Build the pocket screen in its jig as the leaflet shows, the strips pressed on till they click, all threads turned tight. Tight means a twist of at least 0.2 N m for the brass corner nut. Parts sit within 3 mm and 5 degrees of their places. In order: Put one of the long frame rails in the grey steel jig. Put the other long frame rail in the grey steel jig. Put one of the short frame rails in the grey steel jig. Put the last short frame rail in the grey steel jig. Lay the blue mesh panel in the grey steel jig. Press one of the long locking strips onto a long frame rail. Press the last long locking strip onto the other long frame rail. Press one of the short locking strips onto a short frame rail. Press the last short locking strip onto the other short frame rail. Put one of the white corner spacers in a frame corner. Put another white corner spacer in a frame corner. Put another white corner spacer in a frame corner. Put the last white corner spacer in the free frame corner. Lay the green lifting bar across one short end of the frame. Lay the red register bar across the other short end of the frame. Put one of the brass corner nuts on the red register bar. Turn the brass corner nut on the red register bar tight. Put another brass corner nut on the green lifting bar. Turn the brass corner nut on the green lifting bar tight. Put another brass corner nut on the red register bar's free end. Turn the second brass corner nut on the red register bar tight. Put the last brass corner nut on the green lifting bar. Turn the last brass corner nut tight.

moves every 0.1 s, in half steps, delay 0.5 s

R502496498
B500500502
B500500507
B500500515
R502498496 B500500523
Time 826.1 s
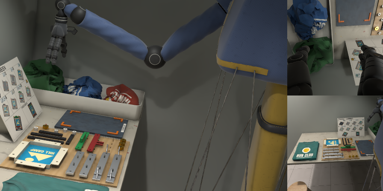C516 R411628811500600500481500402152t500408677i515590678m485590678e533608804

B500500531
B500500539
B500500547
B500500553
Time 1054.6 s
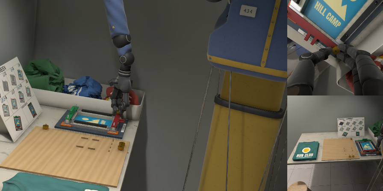C516 R497678789500600500464500593013t500481677i515517678m485517678e453490803

R500498502500600500500
R500498502500598500500
R500496502500598500500e505500508
R502496502500598500500
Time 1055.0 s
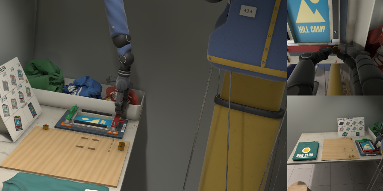C516 R497678789500600500533500595013t500481677i515517678m485517678e454490804

R502498502500600500500
R502498502500600500500
R502496502500598500500
R504496502500598500500e505500510
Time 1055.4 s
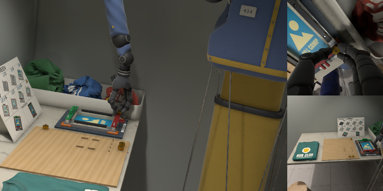C516 R496678789500600500586500550013t500481677i515517678m485517678e454490805

R504496502500598500500
R504496502500598500500
R504496504500598500500
R504496502500598500500
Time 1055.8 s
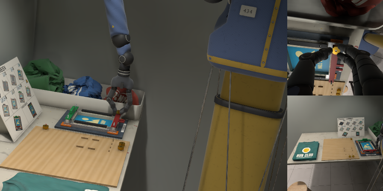C516 R496678790500600500598500481013t500481677i515517679m485517678e454490805

R504496502500598500500
R504496500500600500500e505500510
R504496500500598500500
R504496500500598500500
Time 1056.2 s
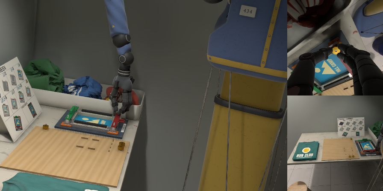C516 R496678790500600500562500422013t500481677i515517679m485517678e455490807

R504496500500598500500
R504496500500598500500
R504496500500600500500
R504496498500600500500e505500510
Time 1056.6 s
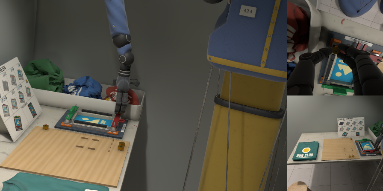C516 R497678790500600500496500400013t500481677i515517679m485517678e456490808

R504496498500598500500
R504496498500598500500t500509496i500493497m500494498
R502496498500598500500t500503499i500498499m500498499
R502496498500598500500t500499500i500501500m500501500
